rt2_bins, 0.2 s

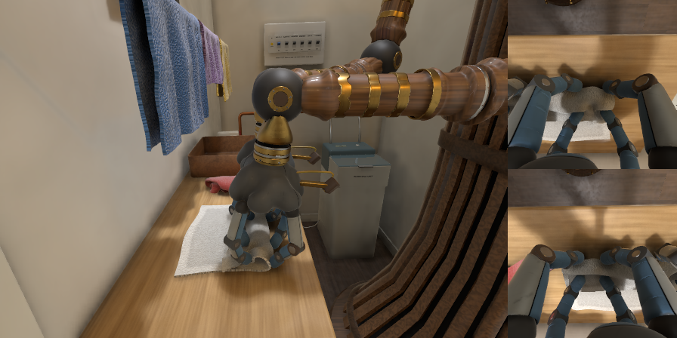R 538 88 882, 12 0 -99, 70 71 8, 46, tips 0 -33 177, 32 0 177, 0 32 177, -32 0 177. L 539 233 882, 12 0 -99, -70 70 -9, 58, tips 0 38 177, 39 2 178, -3 -39 178, -35 0 177. Base. Camera 534 632 1202, 3 -93 -36, -100 -2 -3

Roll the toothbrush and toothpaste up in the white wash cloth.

0 128 128 128 128 128 128 200 128 128 128 126 128 127 128 127 127 129 128 127 128 128 128 128 128 128 201 128 128 128 127 128 128 128 128 128 128 128 128 128 128 128
